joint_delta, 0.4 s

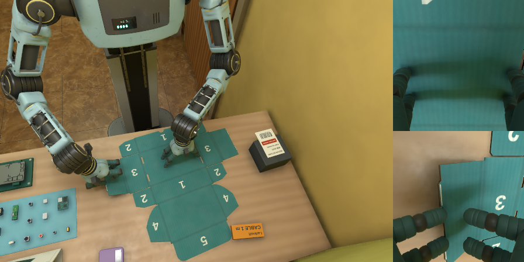R joints 1 33 -17 101 48 -85 -70, 395 -223 33, 1 30 -95, 1 95 30, 15, tips 19 -18 109, 19 13 107, -19 13 107, -19 -18 109. L joints 27 15 -58 87 31 -90 -37, 397 47 15, 0 0 -100, 1 100 0, 112, tips 19 67 131, 19 -65 132, -19 -65 131, -19 68 131. Torso joints 757. Base. Camera 767 -147 915, -43 28 -86, 39 92 11

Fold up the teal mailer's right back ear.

R552462487525504441547497t500504498i500501500m500501500r500504498 L500493495483496508500488t500494502i500501501m500501500r500492503 T499 B500500500
